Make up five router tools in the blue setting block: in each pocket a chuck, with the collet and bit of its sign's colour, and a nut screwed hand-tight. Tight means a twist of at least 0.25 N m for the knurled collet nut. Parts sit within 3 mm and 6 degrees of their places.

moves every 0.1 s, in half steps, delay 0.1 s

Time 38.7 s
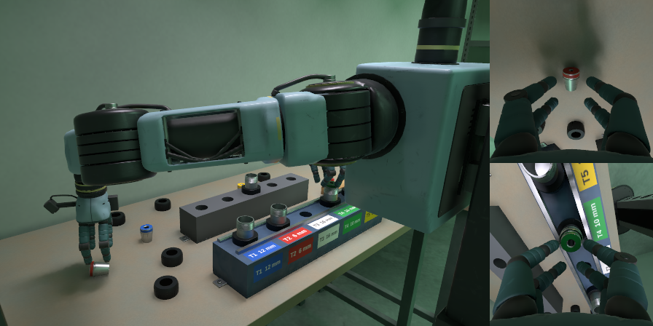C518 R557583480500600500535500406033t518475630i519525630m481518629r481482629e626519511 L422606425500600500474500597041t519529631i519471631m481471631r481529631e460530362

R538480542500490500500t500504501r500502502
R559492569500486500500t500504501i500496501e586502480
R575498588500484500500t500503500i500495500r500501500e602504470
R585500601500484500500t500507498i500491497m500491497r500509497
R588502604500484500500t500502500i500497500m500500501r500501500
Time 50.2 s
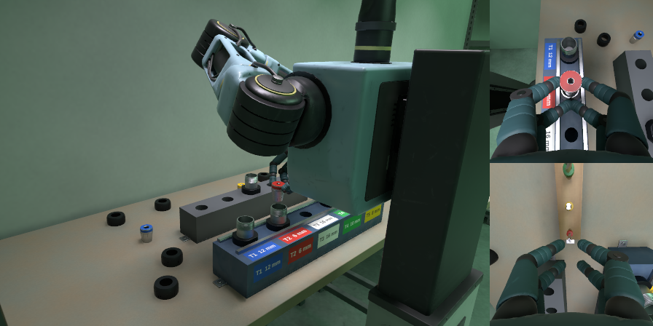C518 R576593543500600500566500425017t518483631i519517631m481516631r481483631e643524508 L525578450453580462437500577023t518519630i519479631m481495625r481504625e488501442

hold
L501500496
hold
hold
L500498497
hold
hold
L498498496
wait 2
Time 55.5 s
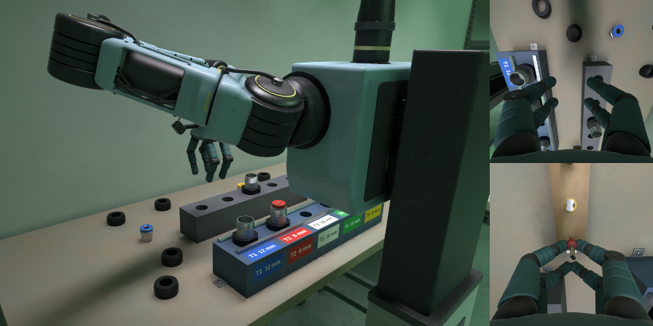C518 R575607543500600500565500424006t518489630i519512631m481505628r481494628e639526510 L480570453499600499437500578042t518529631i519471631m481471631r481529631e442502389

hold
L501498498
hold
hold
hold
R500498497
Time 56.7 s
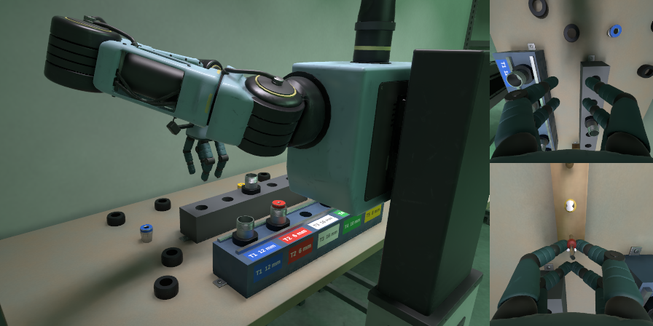C518 R575603544500600500565500424006t518489630i519512631m481505628r481494628e640526510 L477569454500600500437500577033t518526630i519476630m481476630r481523630e441503387

R479372478 L380502549t500502501i500495501m500495501r500505501
R462380455 L368506554m500495501
R439402432 L363512556502498501500i500492502e501510527
R423426414 L362520558r500505501
R412446402 L363530556
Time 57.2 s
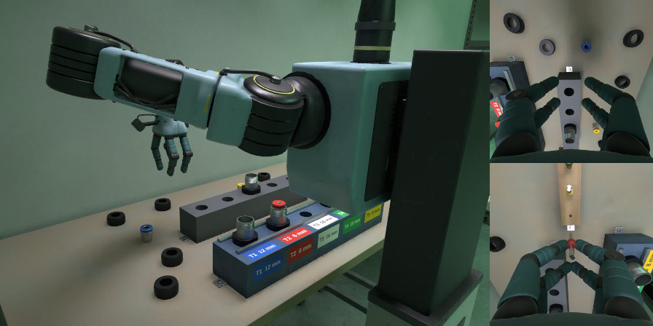C518 R567580536500600500565500424006t518489630i519512631m481505628r481494628e640523510 L451571465501600499436502577037t518527631i519474631m481474631r481526631e441507390

R407458395e435480545 L368544554
R404468390e421476549 L376562551500498503500
R402474389 L387580547
R402480389 L404600538
R402482389 L425612532503498503500
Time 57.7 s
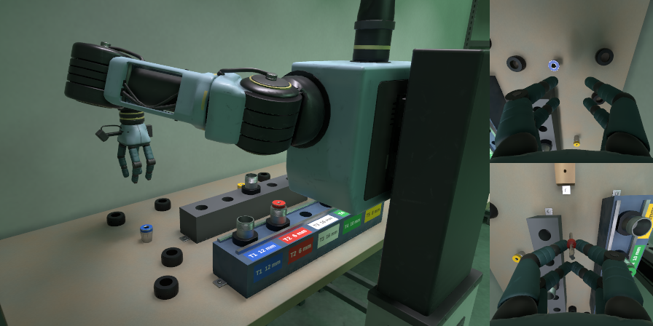C518 R551574518500600501565500424006t518489630i519512631m481505628r481494628e630520517 L429581475502600498435502576037t518527631i519473631m481474631r481527631e442512400

R404486387 L449612521
R402488386e365474532 L469602513
R402490386 L483578504
R402492386 L494556501
R402494386 L498532499
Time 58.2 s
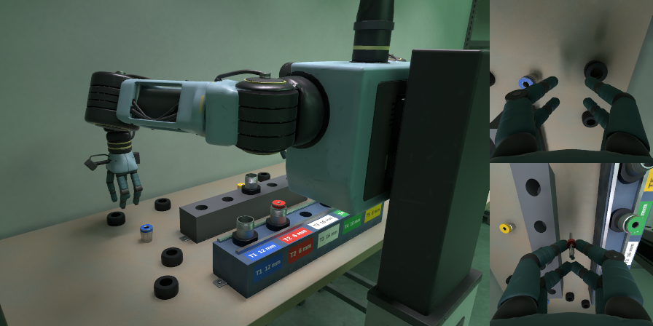C518 R530571495500600501565500424006t518489630i519512631m481505628r481494628e600514525 L420601478501600499435501576037t518527631i519473631m481474631r481527631e445525409

R402494386e346486485
R402496386499498502500e349484472
R404496387
R404498390
R407498393
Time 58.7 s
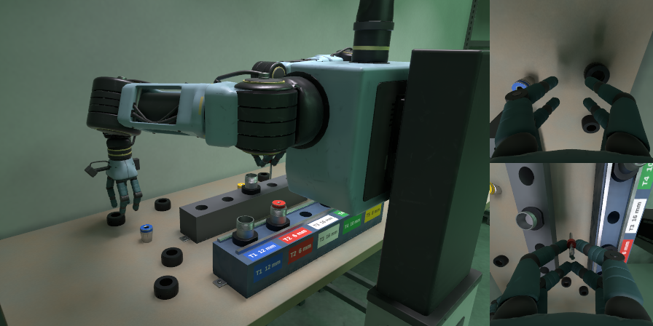C518 R512571474501600501566500425006t518489630i519512631m481505628r481494628e572511520 L420604479501600500435501576037t518527631i519473631m481474631r481527631e445526409

R418500404 L501498498500498500500
R431500417
R450500438e436500458
R466500456e455494466
R482500475e475494480 L506498499
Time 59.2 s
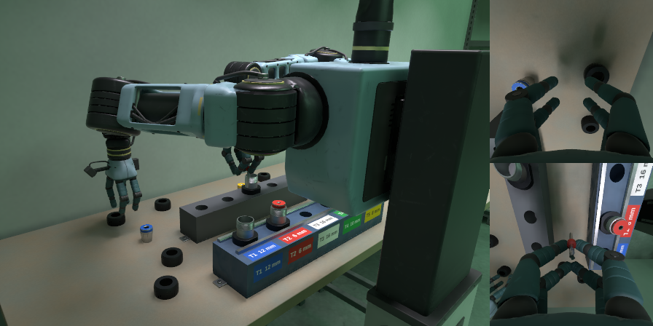C518 R499571460501600500566500425006t518489630i519512631m481505628r481494628e556512512 L420604478501600500434501575037t518527631i519473631m481474631r481527631e445526410

Re489500491
hold
hold
hold
hold
hold
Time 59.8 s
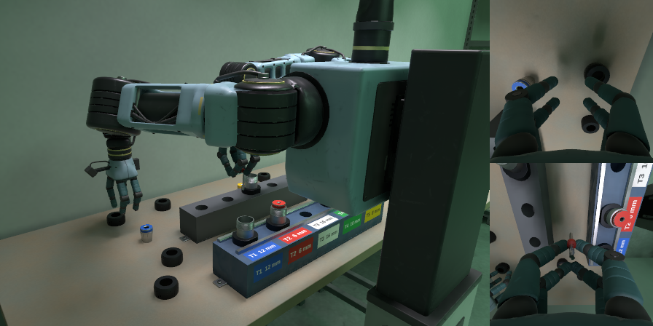C518 R497571458500600500566500425006t518489630i519512631m481505628r481494628e553511509 L420604479501600500434501575037t518527631i519473631m481474631r481527631e445526410

R504500501 L506498499
hold
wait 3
B496499500
B484495501
B468490501
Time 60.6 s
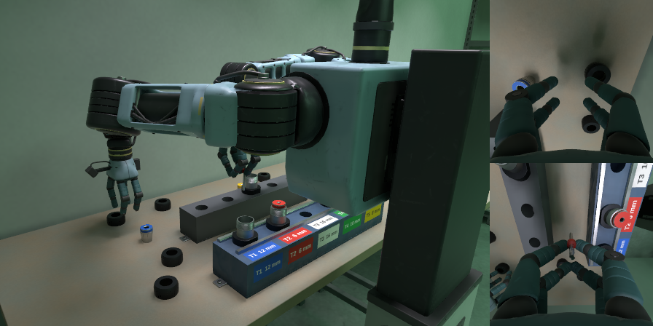C518 R498571458500600500566499425006t518489630i519512631m481505628r481494628e556511508 L421604478501600499434501575037t518527631i519473631m481474631r481527631e447525408

B456486502
R516494493 B451484502
B455485502
B467489501
B484495501
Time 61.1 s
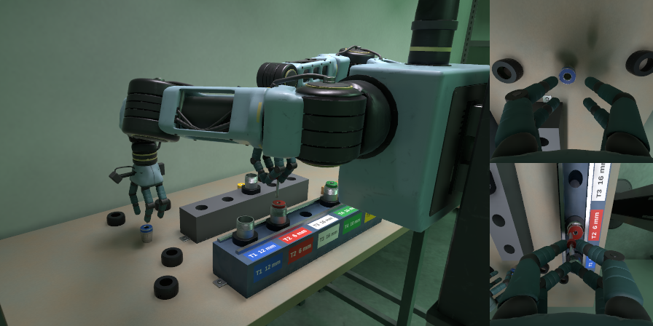C518 R519570445499600500566501425006t518489630i519512631m481505628r481494628e572511499 L441602465500600500434500575037t518527631i519473631m481474631r481527631e463525397

hold
hold
L497500500
hold
hold
